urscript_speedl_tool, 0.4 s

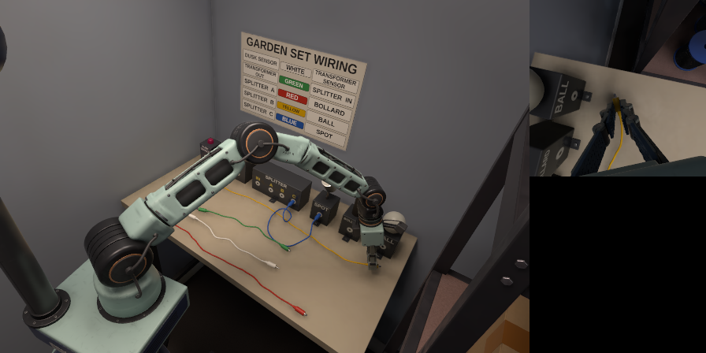R 383 804 644, 26 96 -4, -14 0 -99, 13. Base. Camera 857, 3 60 80, 100 -6 0

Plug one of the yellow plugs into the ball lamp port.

speedl(in_tool([0.015, -0.018, -0.014, 0.18, 0.00, -0.68]), a=5)
rq_move(255)
set_base([0.000, 0.000, 0.000])
